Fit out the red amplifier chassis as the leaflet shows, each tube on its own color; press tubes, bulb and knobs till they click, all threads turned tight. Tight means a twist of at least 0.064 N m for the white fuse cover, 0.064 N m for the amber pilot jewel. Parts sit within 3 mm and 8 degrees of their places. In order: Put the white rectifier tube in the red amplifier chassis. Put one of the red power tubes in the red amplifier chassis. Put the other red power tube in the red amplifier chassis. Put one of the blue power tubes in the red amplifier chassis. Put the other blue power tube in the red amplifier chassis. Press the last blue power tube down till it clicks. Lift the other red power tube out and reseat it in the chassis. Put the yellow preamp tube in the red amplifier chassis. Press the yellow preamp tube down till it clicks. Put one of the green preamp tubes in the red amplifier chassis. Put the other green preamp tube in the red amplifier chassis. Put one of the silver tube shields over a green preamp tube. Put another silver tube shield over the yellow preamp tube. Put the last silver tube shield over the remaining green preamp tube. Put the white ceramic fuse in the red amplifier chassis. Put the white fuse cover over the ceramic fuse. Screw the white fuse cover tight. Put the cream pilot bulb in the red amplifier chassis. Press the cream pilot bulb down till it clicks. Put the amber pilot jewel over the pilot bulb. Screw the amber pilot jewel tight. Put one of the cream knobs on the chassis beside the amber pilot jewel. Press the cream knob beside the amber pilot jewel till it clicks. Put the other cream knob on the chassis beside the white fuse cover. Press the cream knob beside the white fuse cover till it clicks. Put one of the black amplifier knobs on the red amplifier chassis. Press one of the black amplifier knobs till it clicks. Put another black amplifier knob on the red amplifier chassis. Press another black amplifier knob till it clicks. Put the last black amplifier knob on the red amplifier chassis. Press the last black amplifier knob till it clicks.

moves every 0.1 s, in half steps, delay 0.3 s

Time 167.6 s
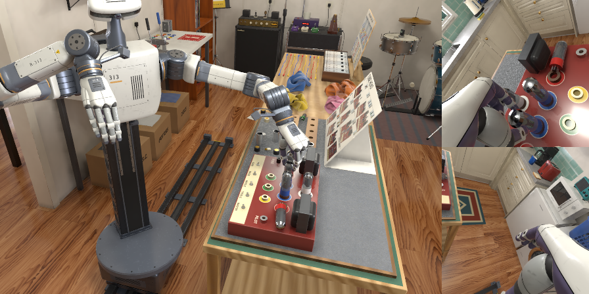C531 R428608460500600500550500414096t515488623i521606624m504606625r487607622l472604602e339592470 L559656490501600499442501581016t515475624i515434625m507455563r490458556l478458551e538627591

Lt500503500i500495500m500502507r500499505l501502505
L502500501500500500500t500500501i500499500m499501507r500501505l501501504
Lt500499500m499500505r500501505
L500500500l501501503
Lt500499500m500499502r500500502
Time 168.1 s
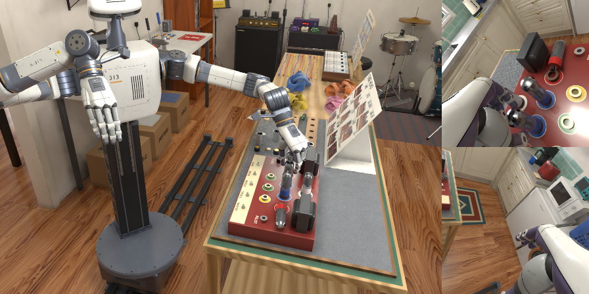C531 R428608460500600500550500414096t515488623i521606624m504606625r487607622l472604602e339592470 L558657490500600499443500582025t515481624i515426625m507457570r490458561l478460554e538627592

L500498500r500500502l500500502
Ll500500501
Ll500500501
Ll500500501
hold
L500490500
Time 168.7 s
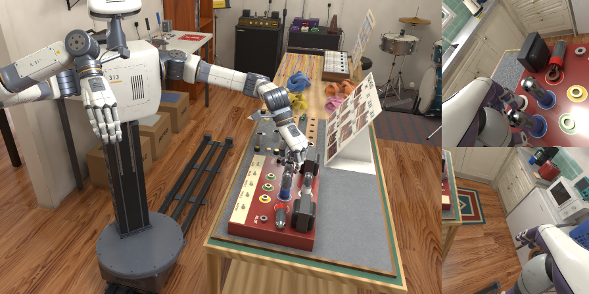C531 R428608460500600500550500414096t515488623i521606624m504606625r487607622l472604602e339592470 L559657490500600500442500582024t515480624i515426625m506456574r490460566l479461559e538627591

L500466500
L498444495501504498500
L493438478503512492500
L486448461505520487500
L482468445509528482500
L480486438509532480500
L477496432508534477500
